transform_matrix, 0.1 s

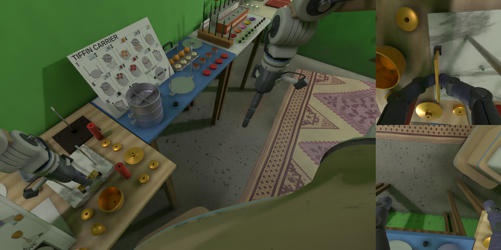R 300 -387 229, 0 1 -100, -50 87 1, 126, tips 0 -74 146, 0 74 147. L 402 166 74, 1 -15 -99, 87 50 -7, 0, tips 0 6 145, 0 -7 146. Base. Camera 85 -36 623, 52 -28 -81, -48 -88 0
right matrix: -0.869 -0.495 -0.004 0.300 -0.495 0.869 0.007 -0.387 0.000 0.008 -1.000 0.229; gripper: 0.126; thumb: 0.000 -0.074 0.146; index: 0.000 0.074 0.147
left matrix: -0.500 0.866 0.009 0.402 0.855 0.495 -0.154 0.166 -0.138 -0.069 -0.988 0.074; gripper: 0.000; thumb: 0.000 0.006 0.145; index: 0.000 -0.007 0.146
base: 0.000 0.000 0.000

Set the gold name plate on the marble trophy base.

right matrix: -0.869 -0.495 -0.003 0.300 -0.495 0.869 0.006 -0.387 0.000 0.007 -1.000 0.229
left matrix: -0.500 0.866 0.011 0.402 0.855 0.496 -0.153 0.166 -0.138 -0.067 -0.988 0.070; thumb: 0.000 -0.017 0.132; index: 0.000 0.028 0.121
